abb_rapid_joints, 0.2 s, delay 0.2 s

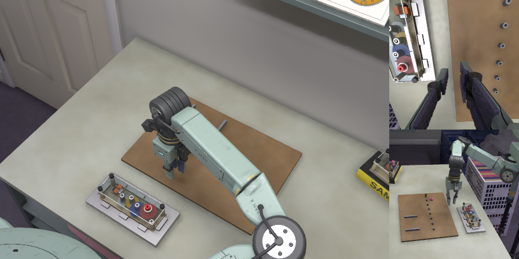R joints 32 107 -78 112 -70 95 -12, 618 198 107, 1 0 -100, 100 7 1, 20. Torso joints 600. Base. Camera 148 -277 1148, 46 40 -80, 66 -75 1
MoveAbsJ [32.1,106.8,-77.6,111.5,-70.2,94.6,-12.2], vmax, fine, tool0;
g_MoveTo 20.3;
Set_torso [600.1];
Set_base [0.0,0.0,0.0];

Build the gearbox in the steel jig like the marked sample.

MoveAbsJ [40.0,104.5,-79.1,104.9,-73.4,96.5,-24.4], vmax, fine, tool0;
Set_base [-0.2,0.0,0.0];
